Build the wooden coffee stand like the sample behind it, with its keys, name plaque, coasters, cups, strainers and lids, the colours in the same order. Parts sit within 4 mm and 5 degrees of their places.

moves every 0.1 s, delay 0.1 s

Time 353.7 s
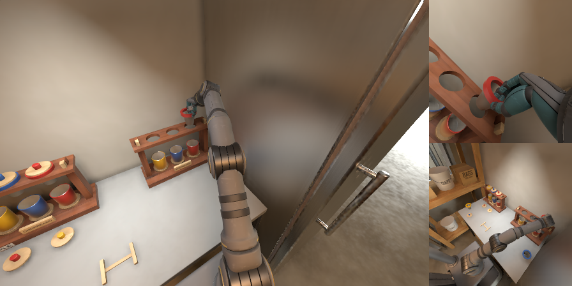C539 R471599429487597520446476581007t513529604i520547605m506549604e507575325

hold
hold
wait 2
R500508500
R501516500
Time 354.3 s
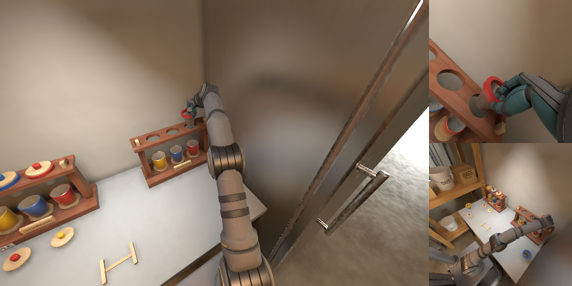C538 R472599432487597520448476582007t513529604i520547605m506549604e507574327

R501522500499500501500
R501523500
R501521500
R501519500499500500500
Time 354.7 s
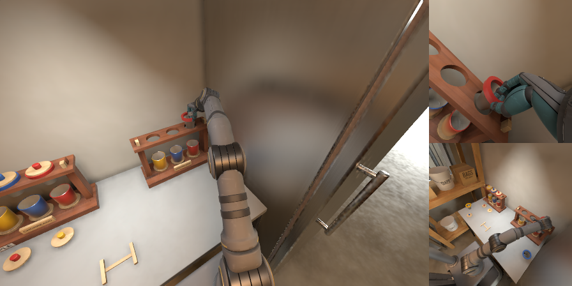C538 R473606432486597519448476582007t513529604i520547605m506549604e507573326

R501517500498500500500
R501515500
R501514500
R500511500
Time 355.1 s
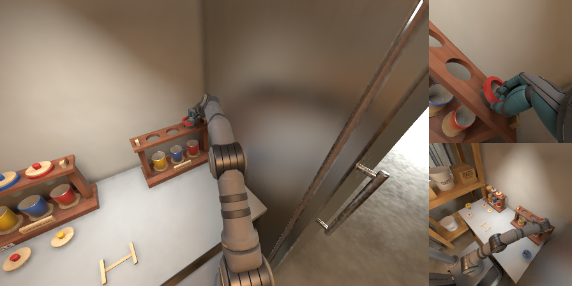C538 R473612432486597518448478582007t513529604i520547605m506549604e507574326

R500509500
R500507500
R501506500
R501504500
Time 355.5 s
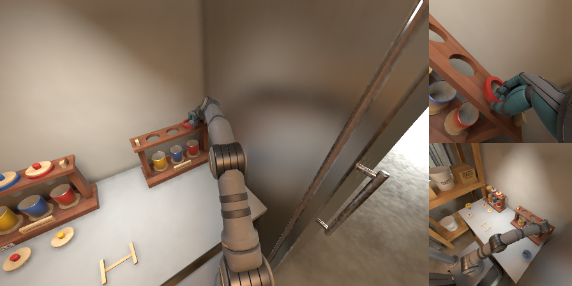C538 R473615432486598517448478582007t513529604i520547605m506549604e508574326

hold
R500501500
hold
hold
Rt501507498i500496499m499497499
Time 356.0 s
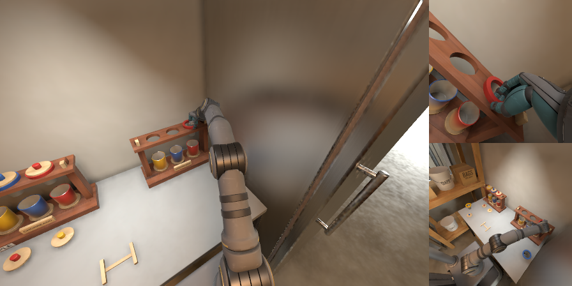C538 R473615432486598517448478582007t513529604i520547606m506549604e508574326

Rt501500500i500499500m500499500
Rt500499500i500501500m500501500
Rt500498500i499501500m500501500
Rt500497500i499502499m500502499
Rt500496500i500502499m500503499
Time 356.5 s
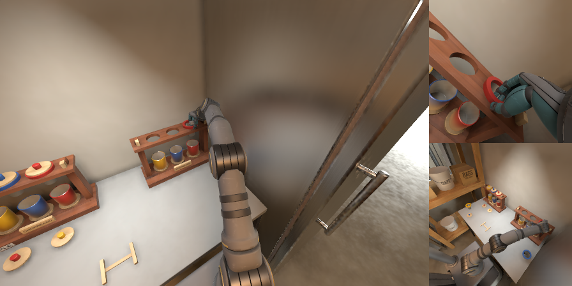C538 R473615432486597517448478582010t513528604i520550606m506551605e508574326

Rt500489500i500512499m500509499
Rt500486501m500509501
Rt499485501i500509500
Rt499486501i500503500
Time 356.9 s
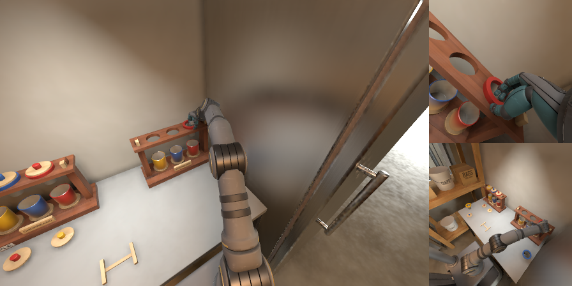C538 R473615432486597518448478582025t513522603i520560605m506559605e508574326

R500496500t499489501
R501487500t499491501m499500500
R508481494
R520480483500500500500t500502500
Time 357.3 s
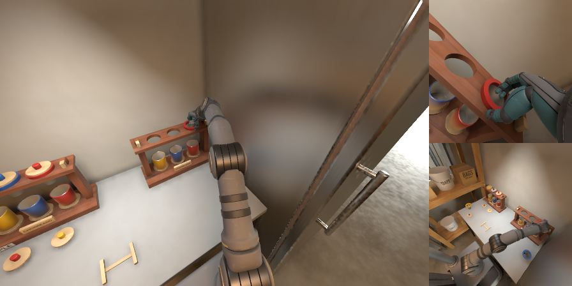C538 R473613432486598517448478582038t512510605i520561605m506561605e508573326

R532490471499500500500t501508500
R540505463498499500500
R544519459498499499500t500506500
R545529458498498499500t500503500
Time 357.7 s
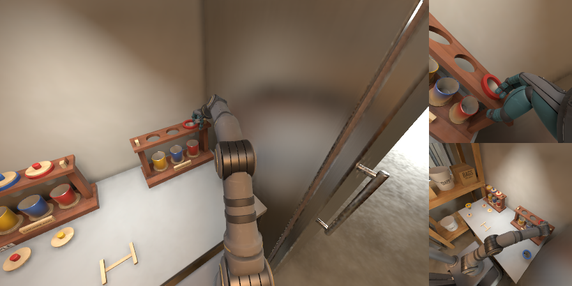C538 R483611423486598517448479582032t513516605i520561605m505561605e514563316

R544535458498499499500e516480470
R543539459
R541541459498501499500
R540542460498503498500
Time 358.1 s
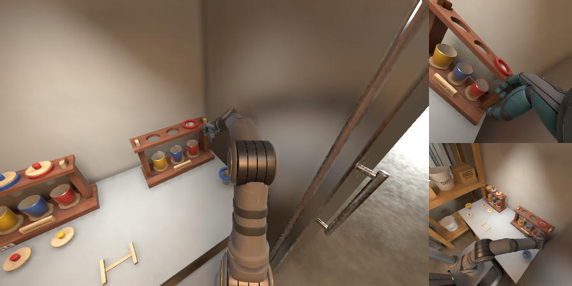C538 R497622409487598515447480582031t513518605i520561605m505561605e519557307

R539544460498504498500
R537545460499505498500
R536545459499506498500
R534545459499507498500
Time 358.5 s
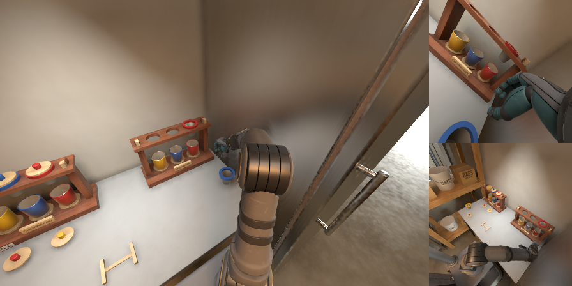C538 R511638394489598515451482585031t513518605i520561605m505561605e522555301

R529540464498506497500
R522535471498505498500
R514525481
R507515490499502499500
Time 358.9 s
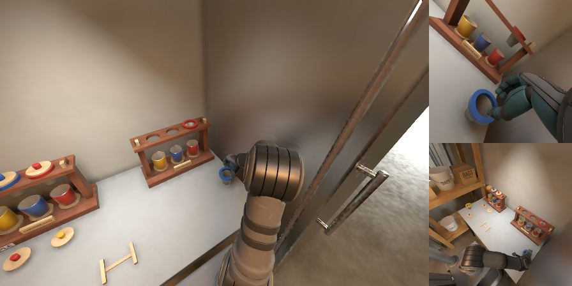C538 R518649385492599514456484588031t513518605i520561605m505561605e525555300

hold
hold
hold
hold
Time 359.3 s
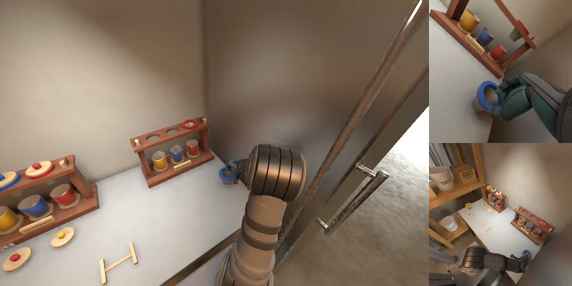C538 R520652383493599514457485589031t513518605i520561605m505561605e525555300

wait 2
R500506501
R499512501
R499517501
R499516501
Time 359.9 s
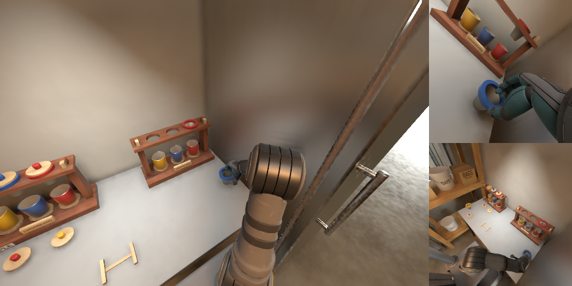C538 R520654383493599514457484589031t513518605i520561605m505561605e526556302

R499514500
R500510500
R500507500
R500504501
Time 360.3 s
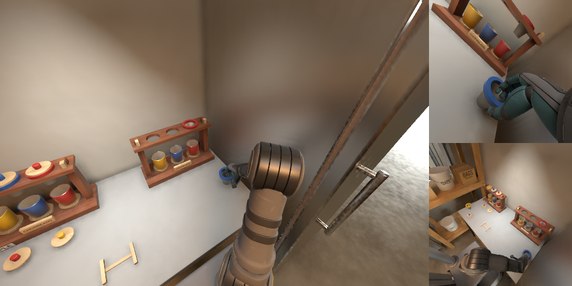C538 R519658383493599514457484589031t513518605i520561605m505561605e527557304

hold
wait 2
Rt500503500i500498500m500497500
Rt500505500i500496500m500495500
Rt500505500i500496500m500495500
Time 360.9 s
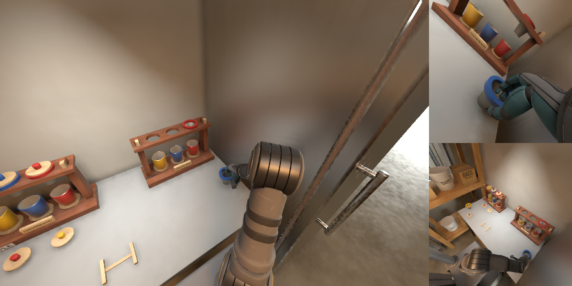C538 R519659383493599514457484589029t513519605i520560605m505559605e527557305

Rt500505500i500496500m500495500
Rt500505500i500496500m500495500
Rt500504500i500496500m500495500
Rt500505500i500496500m500495500
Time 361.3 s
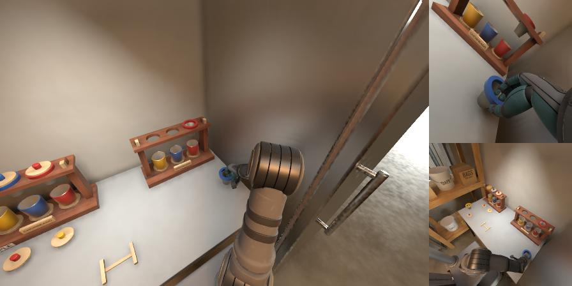C538 R519659383493599514457484589017t513525605i520555605m505553605e527557305

Rt500505500i500496500m500495500
Rt500505500i500495500m500495500
Rt500500499i500495500m500499499
Ri500495500
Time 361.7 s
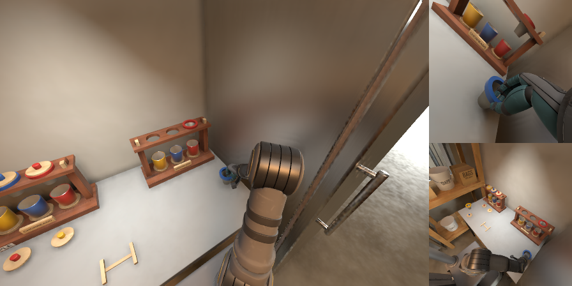C538 R519659383493599514457484589009t513528605i520551605m505549606e527557305

Rt500507498i500499499m500496498
Rt501514496i499498498m500493497
Rt501517495i499497498
Ri499495498m500493497
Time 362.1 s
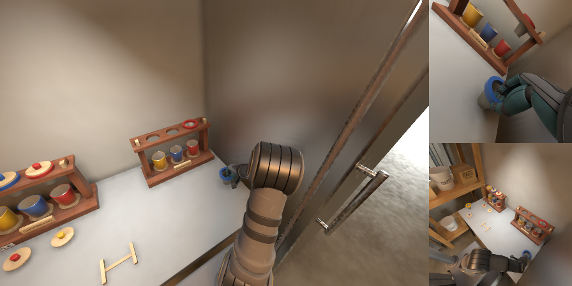C538 R519659383493599514457484589007t513529604i520550605m505549605e527557305

Rt501513496
R500500500i499494498m499492497
Rt501513496
hold
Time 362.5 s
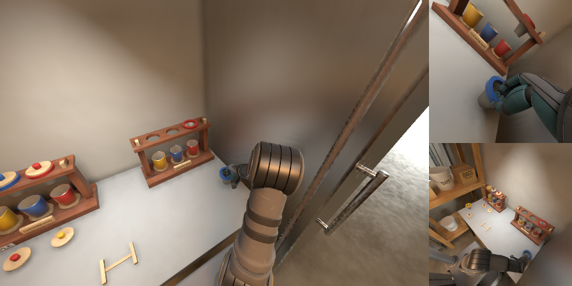C538 R519659383493599514457485589007t513530604i520550605m506549605e527557305

Rt501514495i499494498
Rt501515495
R499495501m499492496
R499486501
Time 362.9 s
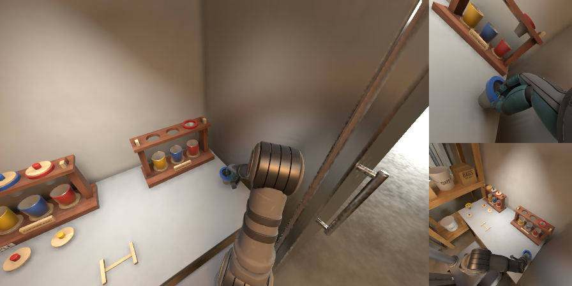C538 R519659383493599514457485589007t513530605i520550605m505548606e527557305

R492474506
R482463513501499500500
R472455520501498500500
R465450524502498500500
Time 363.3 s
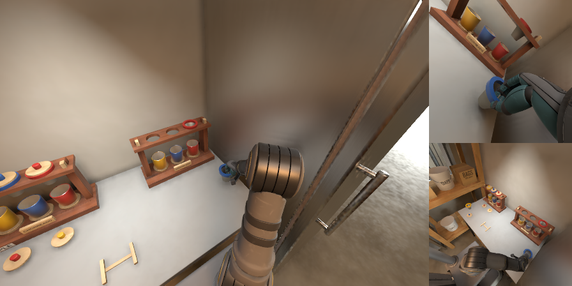C538 R516651385493599514456484588007t513530605i520550605m505548605e523555300

R462447524503498501500
R462444522503498501500
R463442519503498501500
R464441517502498501500
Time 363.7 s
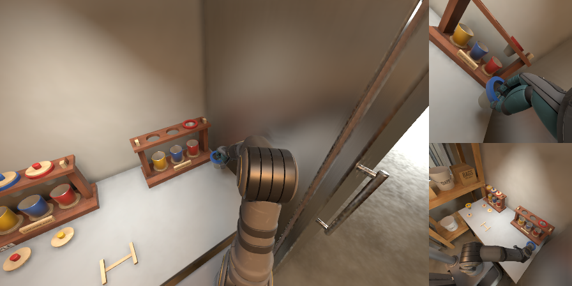C538 R505634393492598516454482587007t514530605i520550605m505548605e519553296

R464441515502498501500
R463441515501498501500
R461442515500498500500
R459445517499498500500
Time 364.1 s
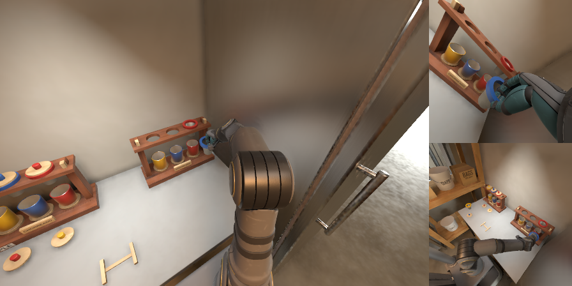C538 R493615398491598518452480585007t514530605i520550605m505548605e516552294

R455450519498498500500
R450455522498498500500
R446463524498498500500
R442472527498498500500t500514495m500491496
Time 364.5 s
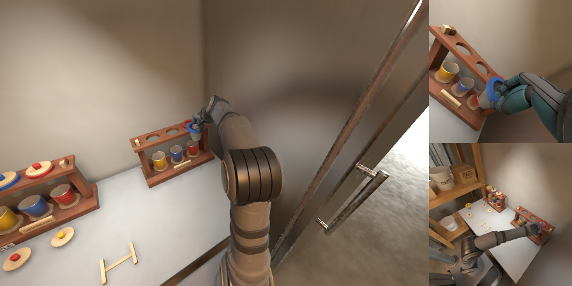C538 R478599404491598515449482584007t514530605i520550605m505548605e512555301

R441483530499498500500
R441495531499498500500
R450507528
R463517520
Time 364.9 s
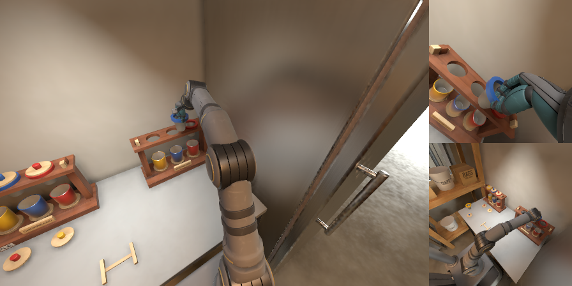C538 R459594414492599512447485583007t513530605i520550605m505548605e503564316

R479518512
R490512506
hold
hold
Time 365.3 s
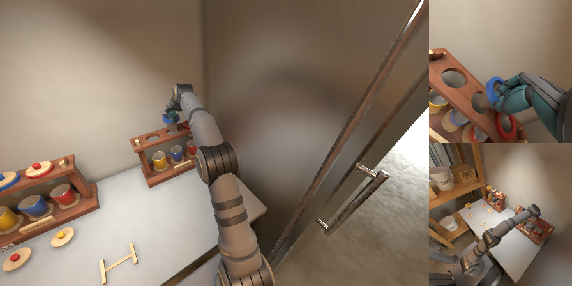C538 R452599418491599513447485583007t513530605i520550605m505548605e501568319

hold
hold
hold
R501500500
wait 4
R500507500500500499500
